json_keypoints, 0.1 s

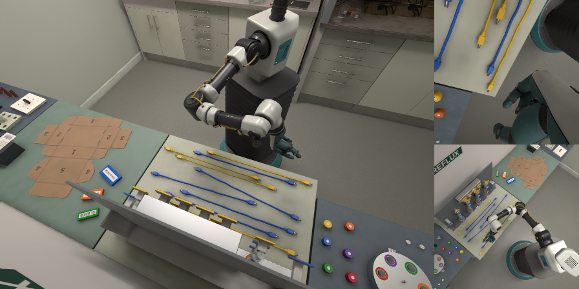R 470 -335 1032, 85 34 -41, -45 6 -89, 14, tips 15 26 124, 15 67 125, 6 44 74, -10 40 66, -22 39 60. Base. Camera 613 -786 1679, -47 32 -82, 61 79 -4
{"arm": {"points": [367.9, -375.0, 1080.6, 477.6, -335.8, 1046.9, 462.1, -333.7, 1016.5], "thumb": [14.6, 26.2, 124.2], "index": [15.1, 67.1, 125.0], "middle": [6.2, 43.8, 74.2], "ring": [-9.7, 39.9, 66.1], "little": [-21.7, 39.1, 60.0]}, "base": [0.0, 0.0, 0.000]}

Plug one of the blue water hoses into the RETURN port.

{"arm": {"points": [366.9, -368.2, 1074.8, 480.3, -338.8, 1043.6, 464.9, -329.3, 1014.9], "thumb": [14.6, 26.1, 124.3], "index": [14.8, 67.6, 125.0], "middle": [6.1, 43.7, 73.6], "ring": [-9.7, 39.9, 65.6], "little": [-21.5, 39.1, 60.2]}}
